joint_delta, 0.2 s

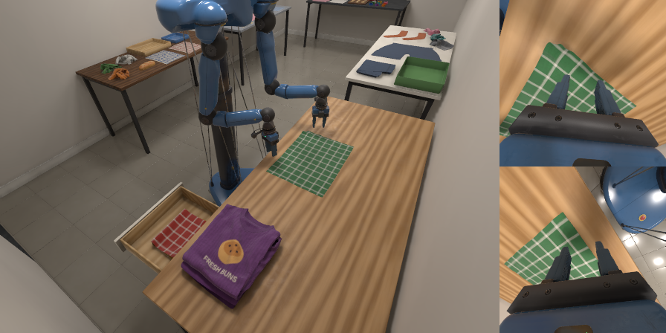R joints -24 -19 121 -6 -94 -38, 329 -130 882, 16 -5 -99, -87 47 -16, 48. L joints 3 2 102 0 -102 -66, 455 239 886, 3 0 -100, 88 47 3, 48. Torso joints 767. Base. Camera 851 -1092 1798, -42 60 -68, 84 55 -4

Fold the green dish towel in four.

R485520486507484551500 L483526470498505426500 B500500500
